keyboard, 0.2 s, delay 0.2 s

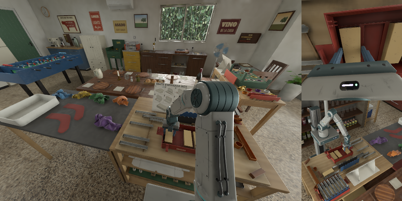R 140 654 471, 0 100 0, 97 0 -22, 60. Base. Camera 727, 0 59 81, 100 0 0

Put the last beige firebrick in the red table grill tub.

> r11
